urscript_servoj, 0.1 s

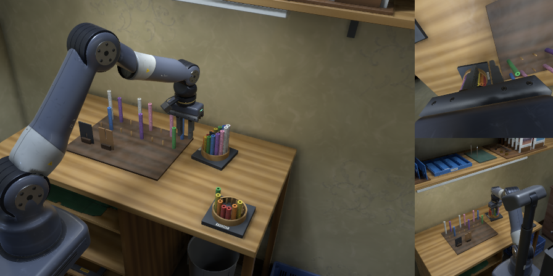R joints 20 46 65 0 67 -18, 574 -191 140, 2 -1 -100, 5 100 0, 28. Torso joints 484. Base. Camera -399 -630 831, 78 29 -55, 38 -93 5
servoj([0.3574, 0.8027, 1.1405, 0.0024, 1.1771, -0.3059])
rq_move(189)
set_torso([0.484])
set_base([0.000, 0.000, 0.0000])

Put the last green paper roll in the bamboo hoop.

servoj([0.2720, 0.8607, 1.0374, 0.0065, 1.2146, -0.1476])
set_base([0.000, 0.000, -0.0001])
